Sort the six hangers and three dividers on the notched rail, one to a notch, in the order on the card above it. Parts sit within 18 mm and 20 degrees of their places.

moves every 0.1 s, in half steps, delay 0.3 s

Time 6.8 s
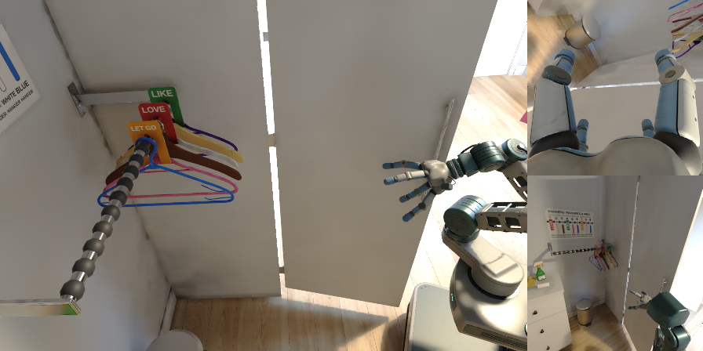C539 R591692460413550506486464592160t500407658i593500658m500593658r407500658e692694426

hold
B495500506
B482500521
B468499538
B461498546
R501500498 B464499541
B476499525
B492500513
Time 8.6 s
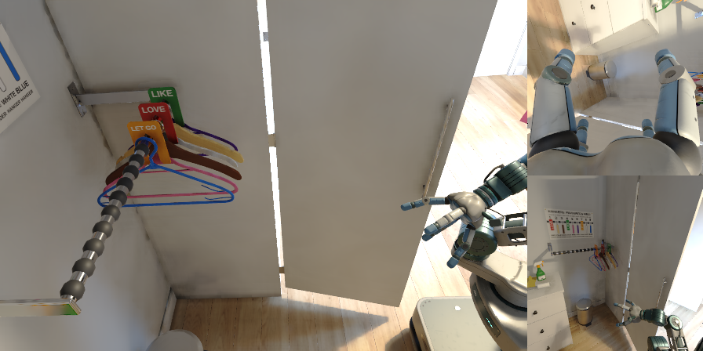C539 R600692410419550470449464578160t500407658i593500658m500593658r407500658e706694421

B501500513
R499500502
hold
hold
hold
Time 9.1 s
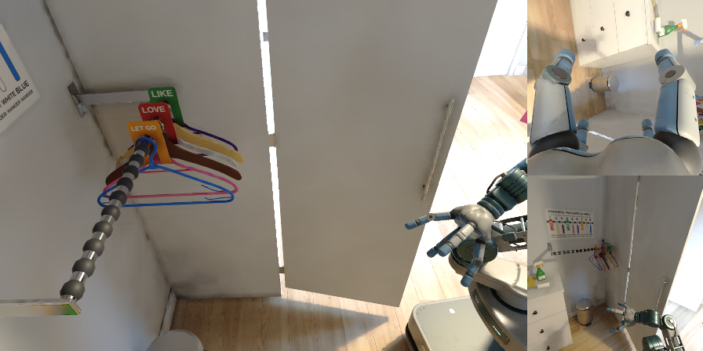C539 R600692400422550462442464573160t500407658i593500658m500593658r407500658e705694421

hold
R492494504497506498500t500511500i490500500m500490500r510500500
R482488507491512496500t500512500i488500500m500488500r512500500
R472480511485518494500t500511500i489500500m500489500r511500500
R465476514482524491500t500511499i490500499m500490499r510500499
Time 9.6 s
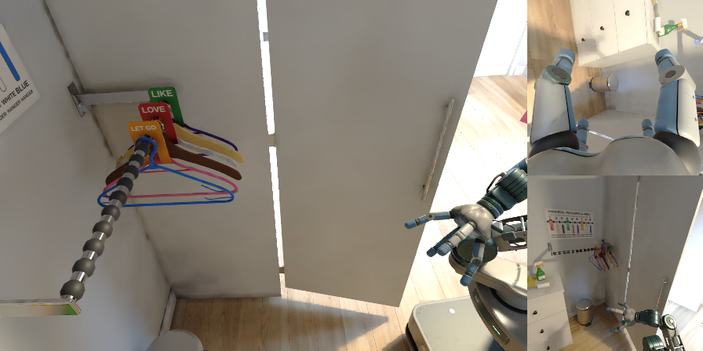C539 R599691401422550463443465574160t500410658i591500658m500591658r409500658e704694421

R462474514480526490500t500511500i490500500m500490500r510500500
R462476514480528490500t500511500i489500500m500489500r511500500
R462476514477528490500t500512500i489500500m500489500r511500500
R462476511477526490500t500511500i489500500m500489500r511500500
R462476511477526490500t500511500i489500500m500489500r511500500
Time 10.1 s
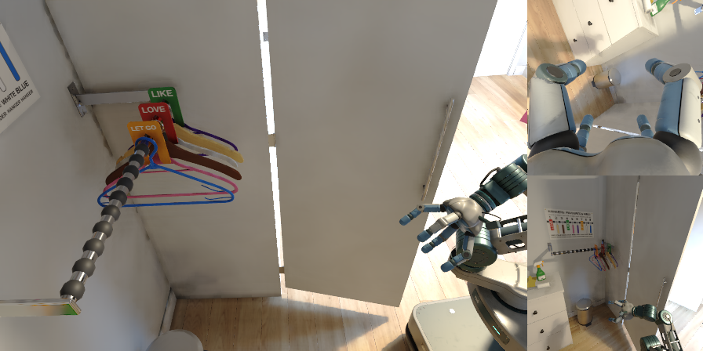C539 R590686404419551472458483589124t500430658i573500658m500573658r427500658e698688419

R464478511477526490500t500512500i489500500m500489500r511500500
R466480509477526490500t500512500i489500500m500489500r511500500
R464480511477526490500t500512500i488500500m500488500r512500500
R466482509477526490500t500512500i488500500m500488500r512500500
R467482508477526490500t500513500i488500500m500488500r512500500
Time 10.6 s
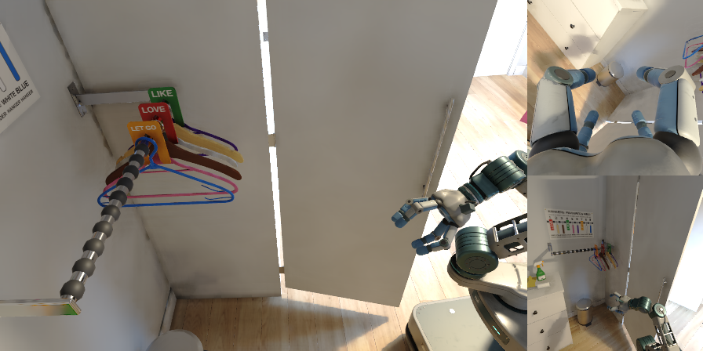C539 R581680408418554480480507598089t500449658i556500658m500556658r444500658e690682417

R468484506477526490500t500512500i487500500m500487500r513500500
R468486503477526490500t500506500i487500500m500487500r513500500
R469486502477524490500t500504499i494500499m500494499r506500499
R469486502477524490500t500515494i480500492m500480492r520500492
R472488501476524489500t500504499i493500498m500493498r507500498
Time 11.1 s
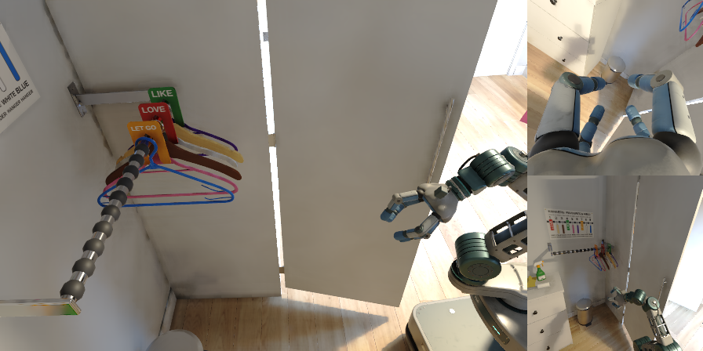C539 R572675410420559487506528596052t500467658i538500658m500538658r462500658e681676416

R471488498476524489500t500509497i484500494m500484494r516500494
R474490498477524490500t500493503i506500504m500506504r494500504
R475492496480522490500
R481492498483516492500i509500504m500509504r491500504
R486494499488512496500
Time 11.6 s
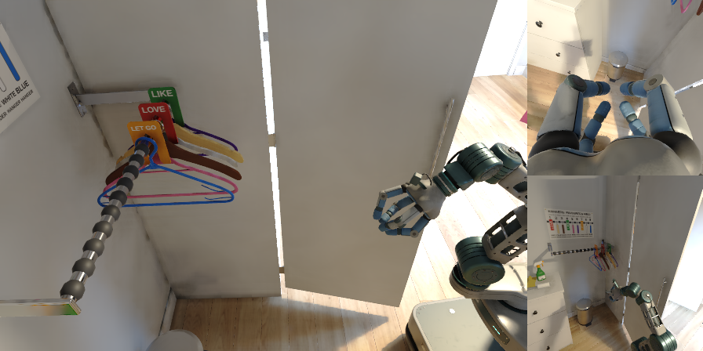C539 R564673410424564491530547583027t500476655i522500654m500522654r478500654e671671417

R494498501494506498500
R498500499
hold
hold
hold
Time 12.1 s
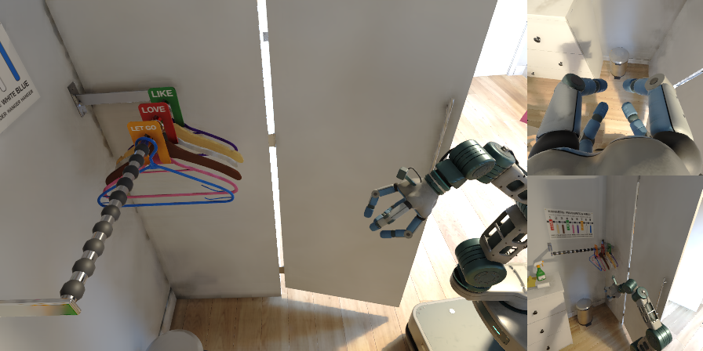C539 R561672410426567492539553576043t500469657i531500657m500531657r469500657e666669418

hold
R500498500
R500490500e498490493
R500482500e498480493
R500472500e500472497
R500464500e502464501
R500456500e500458503
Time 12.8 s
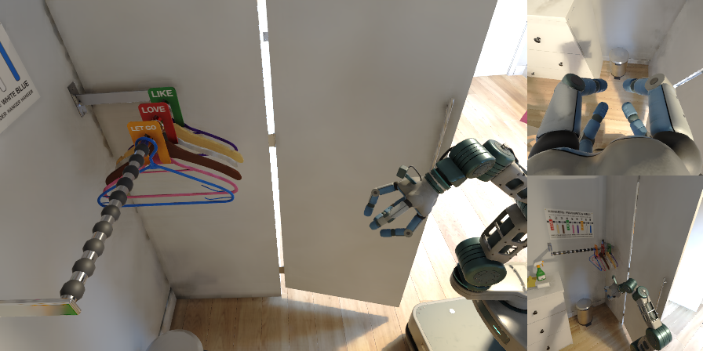C539 R561669409426567492539552576043t500469657i531500657m500531657r469500657e666667417

R500450500e496456505
R500448500e494456505
R500450500e495456504
R500454500e497458500
R500460500e501458498
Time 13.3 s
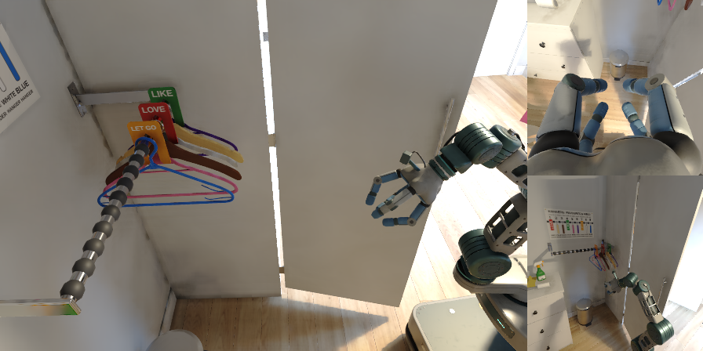C539 R561657409426567492539552576043t500469657i531500657m500531657r469500657e665657418

R500460500e504458498
R500458500e501456498
R500456500e500456500
R499454502e499456502
R500456500e500456500
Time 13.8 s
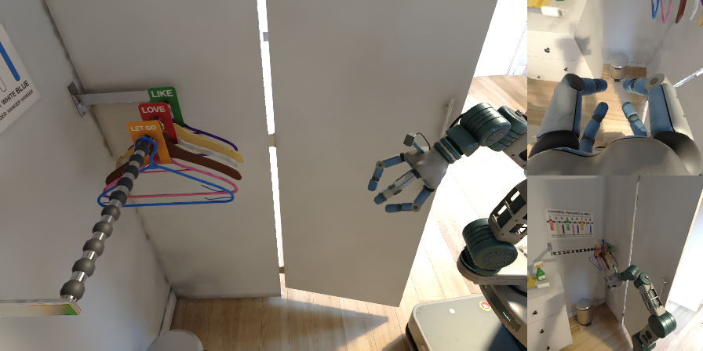C539 R561646409426567492539552576043t500469657i531500657m500531657r469500657e665645418

R500456500e501458498
R500460500e502458497
R500458500e501458498
R500456500e500458500
R500456500e500458500
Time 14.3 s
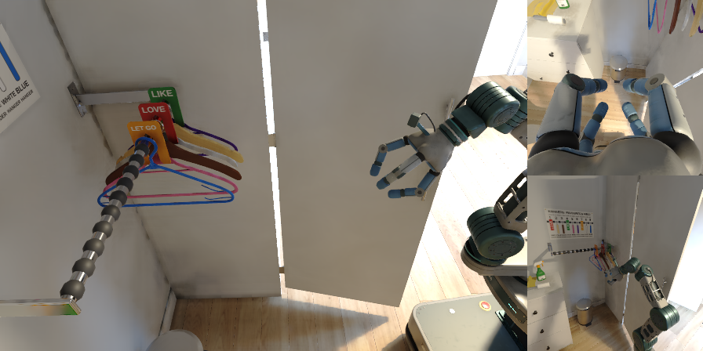C539 R561634410426567492539552576043t500469657i531500657m500531657r469500657e665633418

R500458500e500458500
R500458500e501458498
R500458500e501458498
R500458500e501458498
R500458500e500458500
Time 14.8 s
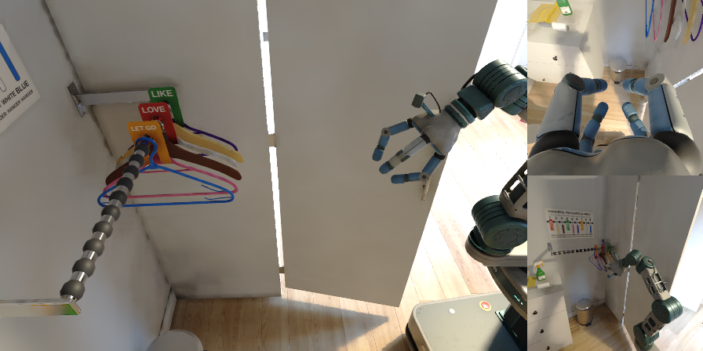C539 R561623409426567492539552576043t500469657i531500657m500531657r469500657e665622418

R500456500e500458500
R500458500e503458500
R500464500e505458496
R500472500e509462492
R500482500e506474495
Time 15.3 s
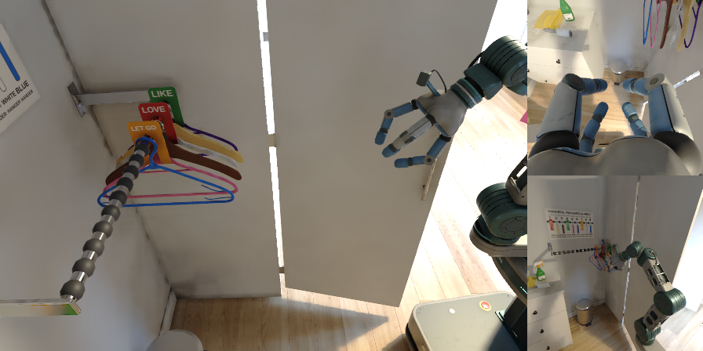C539 R561612409426567492539553576043t500469657i531500657m500531657r469500657e665611418

R500490500
hold
hold
hold
hold
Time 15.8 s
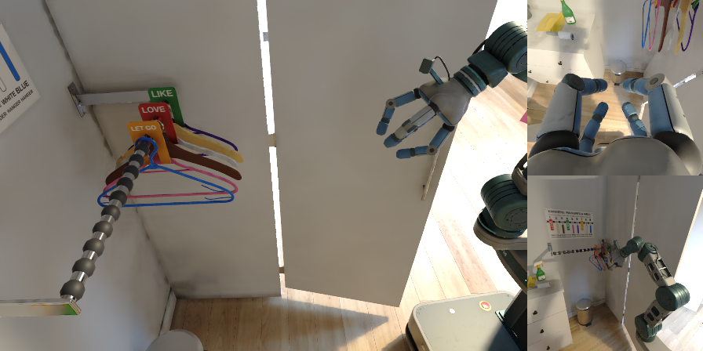C539 R561607409426567492539552576043t500469657i531500657m500531657r469500657e666605418

B506500504
B517500511
B524500515
B519500513
B510500506
B508500499
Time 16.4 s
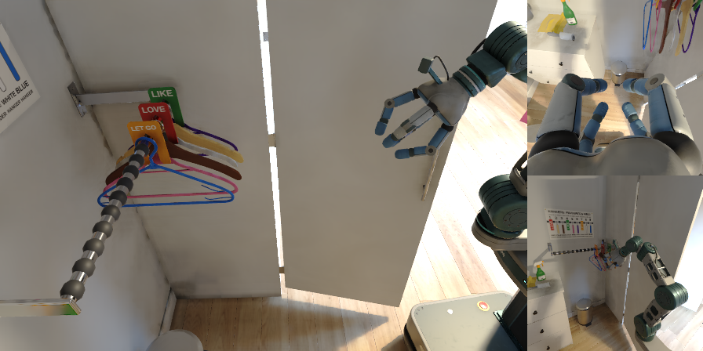C539 R557607406426567490537553576043t500469657i531500657m500531657r469500657e660605416

B516500494
B526500492
B536500490
B544500488
B551499486
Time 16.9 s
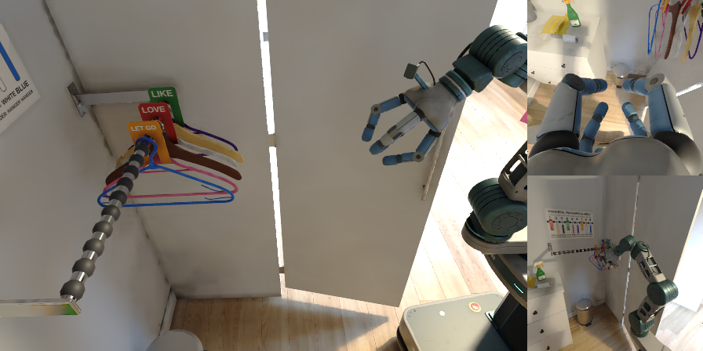C539 R549607404426567490537553577043t500469657i531500657m500531657r469500657e652605414

B557499484
B562499485
B565499485
B567499483
B568499482
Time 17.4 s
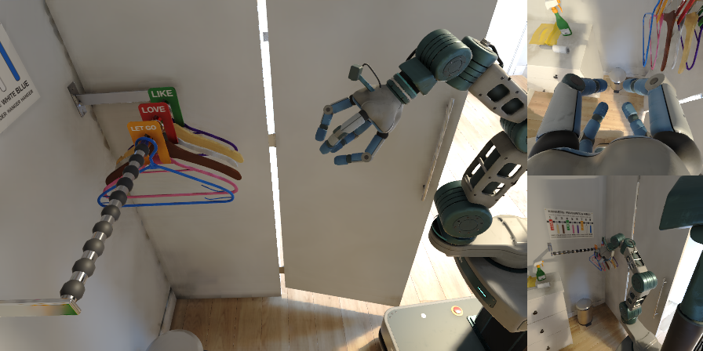C539 R521607407426567493541553575043t500469657i531500657m500531657r469500657e623605413

B567499483
B564499483
B560499485
B555499486
B549499488
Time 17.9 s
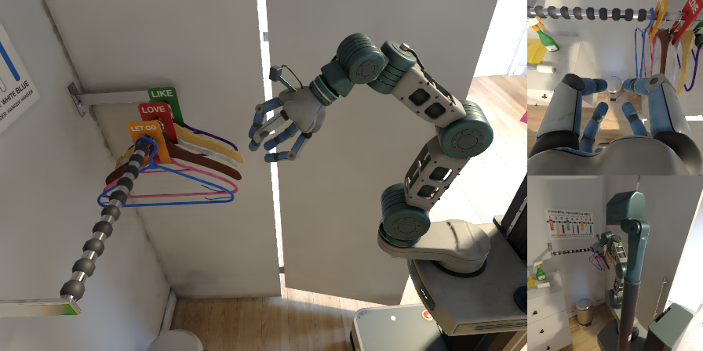C539 R484607414426567498545552572043t500469657i531500657m500531657r469500657e587605413

B541499490
B532500493
B523500496
B513500497
hold
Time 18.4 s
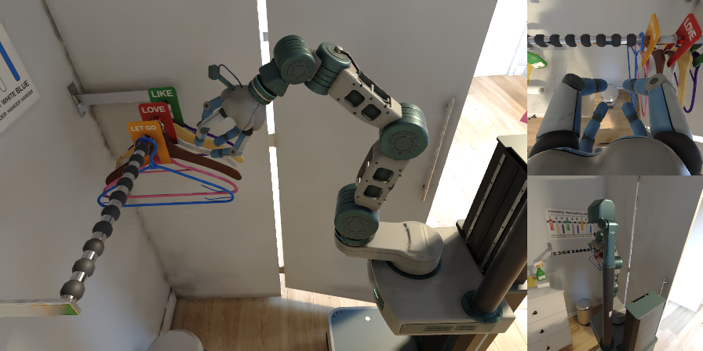C539 R458607421426567502549552570043t500469657i531500657m500531657r469500657e562605414

hold
hold
hold
hold
hold
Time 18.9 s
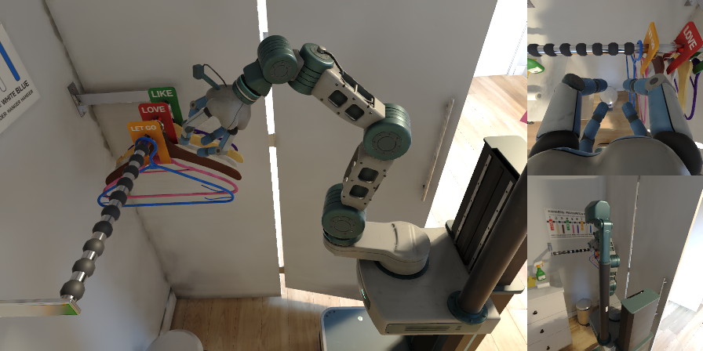C539 R454607421426567502549553569043t500469657i531500657m500531657r469500657e559605415

hold
hold
R503520510501500496500
R504544521500500490500
R506566532499498484500
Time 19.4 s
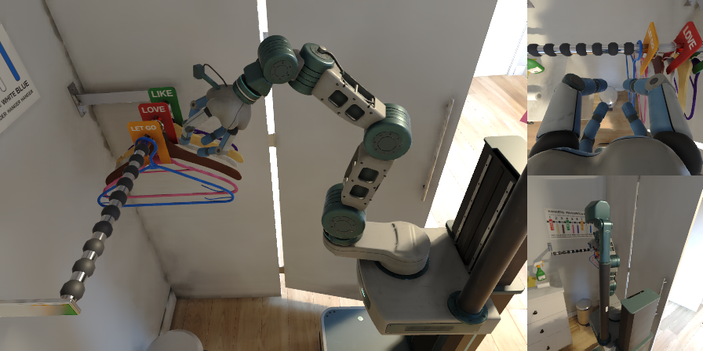C539 R453607422426567502549552569043t500469657i531500657m500531657r469500657e559605415

R506582539499498482500
R508594543500498480500
R508598543500498480500
R508594543500500480500
R509586542500500480500
